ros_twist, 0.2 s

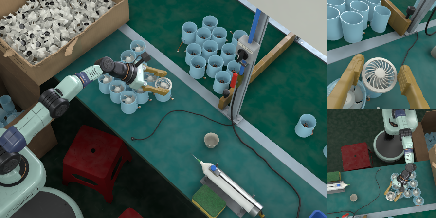R 616 -135 83, 63 -57 -53, -66 -75 2, 57. Camera -63 -751 1541, 36 32 -87, 69 -72 2

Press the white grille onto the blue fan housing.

twist: {linear: {x: 0.001, y: -0.001, z: 0.017}, angular: {x: 0.00, y: 0.00, z: 0.00}}
gripper: {position: 0.048}
